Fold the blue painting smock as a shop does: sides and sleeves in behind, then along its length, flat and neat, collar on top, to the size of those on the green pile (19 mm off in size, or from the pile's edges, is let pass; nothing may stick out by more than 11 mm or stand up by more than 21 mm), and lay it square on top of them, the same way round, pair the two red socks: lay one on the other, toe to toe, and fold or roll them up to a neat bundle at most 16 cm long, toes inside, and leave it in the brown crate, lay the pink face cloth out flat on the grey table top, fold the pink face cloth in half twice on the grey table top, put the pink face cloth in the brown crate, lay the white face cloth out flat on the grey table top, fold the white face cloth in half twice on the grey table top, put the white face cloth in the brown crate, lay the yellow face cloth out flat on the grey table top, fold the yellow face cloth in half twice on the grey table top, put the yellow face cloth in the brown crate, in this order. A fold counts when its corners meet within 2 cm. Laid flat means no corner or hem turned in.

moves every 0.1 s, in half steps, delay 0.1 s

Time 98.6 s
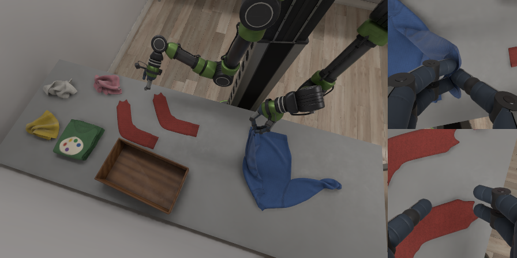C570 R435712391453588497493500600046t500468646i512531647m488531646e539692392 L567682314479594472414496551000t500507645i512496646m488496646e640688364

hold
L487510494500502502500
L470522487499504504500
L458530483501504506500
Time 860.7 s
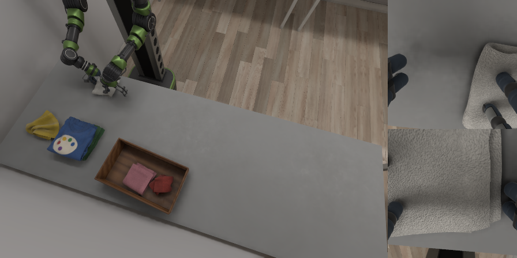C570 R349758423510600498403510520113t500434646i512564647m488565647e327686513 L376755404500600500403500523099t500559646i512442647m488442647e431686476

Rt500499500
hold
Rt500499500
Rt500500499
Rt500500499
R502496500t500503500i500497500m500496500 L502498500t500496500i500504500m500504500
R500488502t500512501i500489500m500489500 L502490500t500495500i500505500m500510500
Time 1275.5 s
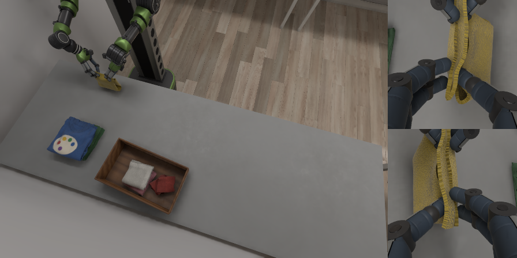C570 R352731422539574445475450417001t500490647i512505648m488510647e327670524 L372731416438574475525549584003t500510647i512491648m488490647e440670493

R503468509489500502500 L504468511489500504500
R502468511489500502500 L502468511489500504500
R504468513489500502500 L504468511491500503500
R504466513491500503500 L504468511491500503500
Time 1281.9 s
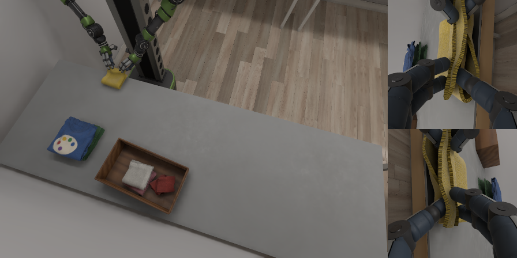C570 R360754450529531409490407465000t500491646i512505648m488511647e296661537 L381754444427531439510593535003t500509646i512489649m488489647e475659497

hold
hold
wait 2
R500496500t500512494i500490495m500492496 L500498500t500488494i500512494m500509496
R500494500t500503497i500499497m500498498 L500496500t500497497i500504497m500503498
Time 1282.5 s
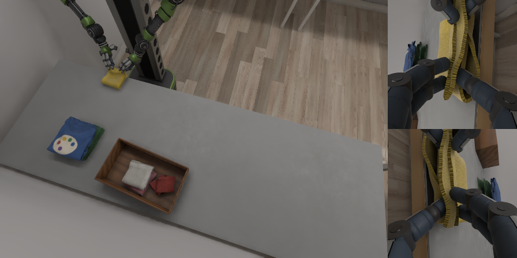C570 R360754450529530409490407466000t500491646i512505648m488511647e296661537 L381754444427531439510593535003t500509646i512489649m488489647e475659497

R500494500t500493499i500509499m500505499 L500494500t500506499i500496498m500495499
R498494500t500490500i500512499m500507500 L500494500t500510499i500493498m500493499
R498494500t500490500i500513500m500507500 L500494500t500510500i500492499m500492500
R500494500i500508500 L500492500m500495500
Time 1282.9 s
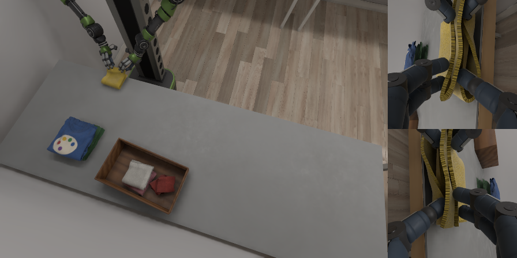C570 R360753450529530409490407466010t500486645i512511647m488514646e296661537 L381753444427531439510593535010t500514645i512487647m488486646e475659497

R500494500t500498500i500503500m500502500 Lt500502500i500498500m500498500
R500494500 L500494500
Rt500501500 Lt500499500
hold
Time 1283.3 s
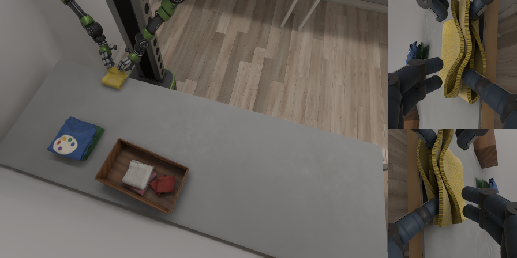C570 R360752450529530409490407466021t500480646i512519647m488519647e295661538 L381752444427531439510593534021t500520645i512482647m488482646e476658497

R500498500
hold
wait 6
R500500502 L500500498
R502500502 L499498494
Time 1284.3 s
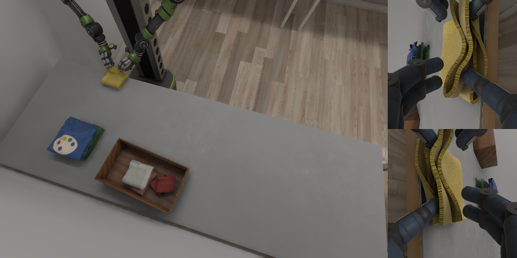C570 R360751450529530409490407466021t500481646i512518647m488519647e295661538 L381752444427531439510593534020t500519645i512482647m488482646e476658497

R501500504 L497498491
R501500504 L497498493
R501500504 L497500493
R501500504 L499500494
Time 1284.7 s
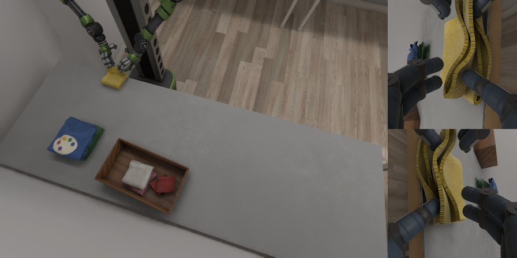C570 R360752450529530409490407466021t500481646i512518647m488519647e294661537 L380751443427531439510593534020t500519645i512482647m488482646e475658500

hold
L500500498
hold
hold
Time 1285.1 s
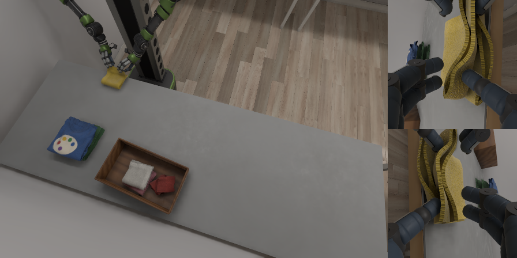C570 R360752451529530409490407466021t500481646i512518647m488519647e293661537 L380751442427531439510593534020t500519645i512482647m488482646e473659501

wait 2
L500502500t500496500i500504500m500504500
Lt500495500i500505500m500505500
L500502500
L500502500t500495500i500505500m500505500
L500504502t500495500i500505500m500505500
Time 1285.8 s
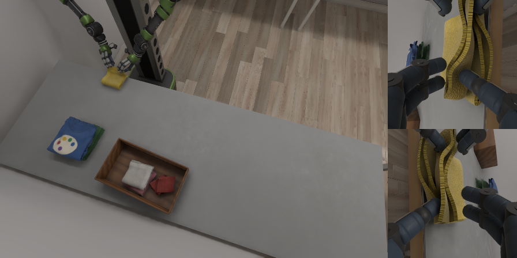C570 R360752451529530409490407466021t500481646i512518647m488519647e293661537 L380752442427531439510593534013t500515645i512486647m488485647e473659501

Lt500495500i500505500m500505500
L502504502t500495500i500505500m500505500
Lt500495500i500505500m500505500
L500504500t500495500i500505500m500505500
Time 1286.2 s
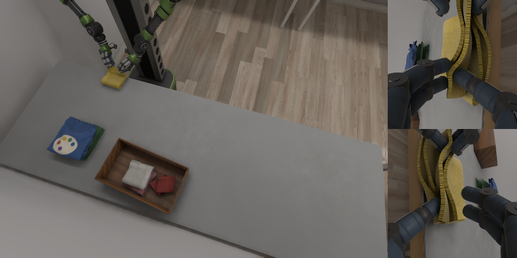C570 R360752451529530409490407466021t500481646i512518647m488519647e293661537 L380753442427531439510593534002t500510646i512491647m488491647e473659500

Lt500494500i500506500m500506500
L500502500t500493499i500507499m500507499
L500502500t500498499i500507499m500508499
Lt500492496i500507497m500507497
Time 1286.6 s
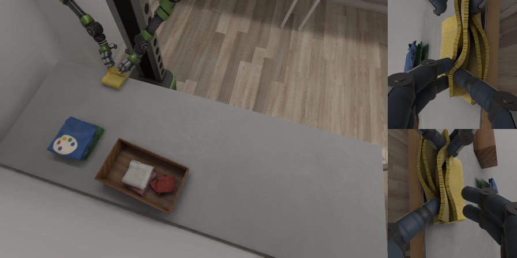C570 R360752451529530409490407466021t500481646i512518647m488519647e293661537 L380753442427531439510593534000t500509647i512493648m488492648e473659500

Lt500487494i500510495m500510495
Lt500482492i500512494m500512494
hold
Lt500484493
hold
R502500502
hold
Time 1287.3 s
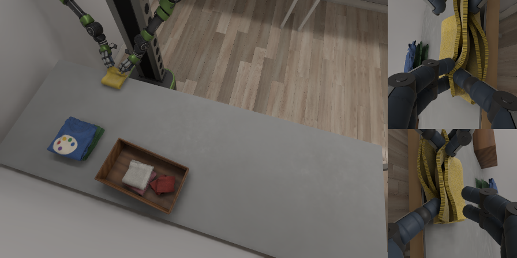C570 R360752451529530409490407466021t500481646i512518647m488519647e293661537 L380753442427531439510593534000t500508647i512494648m488494648e473659500

R501502504
R501502504
R501502504
R501502504
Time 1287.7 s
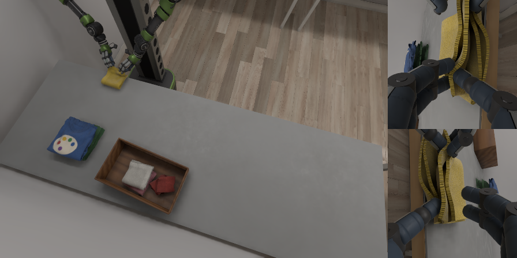C570 R360752451529530409490407466021t500481646i512518647m488519647e293661535 L380753442427531439510593534000t500508647i512494648m488494648e473659500

hold
hold
hold
R500498500 L501500504
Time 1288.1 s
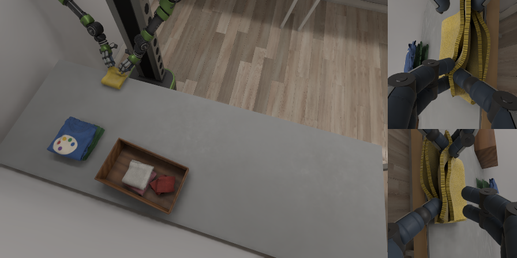C570 R360752452529530409490407466021t500481646i512518647m488519647e292661535 L380753442427531439510593534000t500508647i512494648m488494648e473659500

L501498506
R500498500 L503498507
R500498500 L503498507
L503498507
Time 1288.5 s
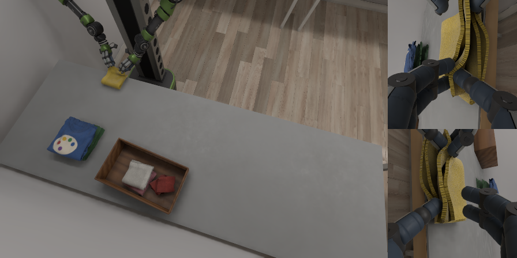C570 R360752452529530409490407466021t500481646i512518647m488519647e292660535 L381753443427531439510593534000t500508647i512494648m488494648e474659498

R500498500 L503498507
R500496500 L501496504
R500494500
R500494500 L500496502
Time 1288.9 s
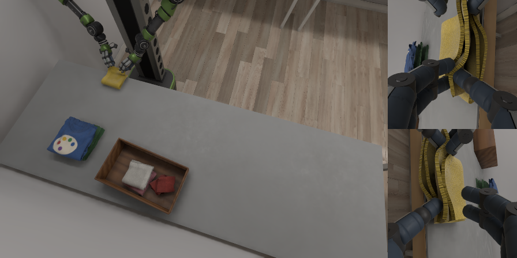C570 R360752452529530409490407466021t500481646i512518647m488519647e292660535 L381753444427531439510593534000t500508647i512494648m488494648e476658497

R500494500 L500496500
R500492500 L500494500
R500492500 L502494500
R500492500 L502494500
